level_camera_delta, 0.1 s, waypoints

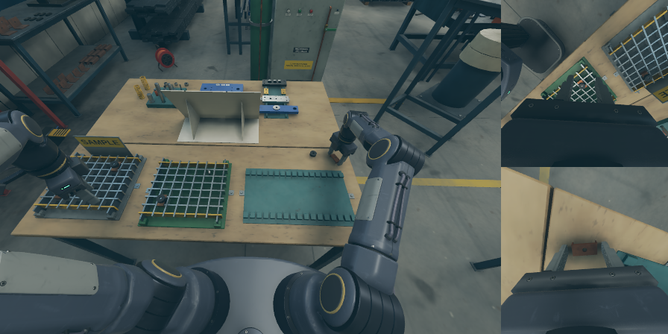R 402 712 586, 0 100 0, 38 0 -93, 64. L -434 465 256, 0 100 0, -68 0 73, 41. Base. Camera 723, 0 80 60, 100 0 0

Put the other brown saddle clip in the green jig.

R501500500500500500460 L501500500 B500500500
